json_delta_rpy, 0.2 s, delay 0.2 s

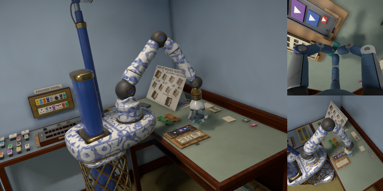R 440 -144 58, -1 0 -100, 99 -15 -1, 13, tips 0 -16 133, 11 8 131, -11 8 132. Base. Camera -507 -1152 760, 48 81 -34, 83 -54 -13

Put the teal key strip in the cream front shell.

{"arm": {"position": {"x": -40.9, "y": -16.3, "z": -7.8}, "rotation": {"roll": -0.3, "pitch": 0.3, "yaw": 0.7}, "grip": 0.00}}
